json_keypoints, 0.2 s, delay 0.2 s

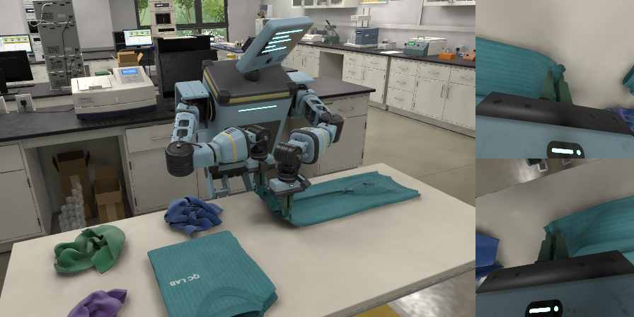R 334 -73 867, 1 1 -100, 1 100 1, 7. L 545 -72 867, 0 0 -100, -1 -100 0, 7. Base. Camera 1528 -634 1516, -86 34 -37, 38 93 -3
{"right": {"points": [333.0, -73.7, 987.3, 333.6, -85.8, 867.2, 333.8, -59.2, 867.5]}, "left": {"points": [545.3, -71.5, 987.2, 545.1, -85.6, 867.2, 545.3, -58.5, 867.1]}, "base": [0.0, 0.0, 0.000]}

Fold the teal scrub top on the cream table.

{"right": {"points": [332.9, -33.9, 1033.5, 332.9, -50.2, 914.0, 333.0, -26.1, 913.1]}, "left": {"points": [545.8, -33.4, 1033.2, 545.2, -51.3, 913.9, 545.2, -26.0, 912.8]}, "base": [0.1, 0.0, 0.000]}
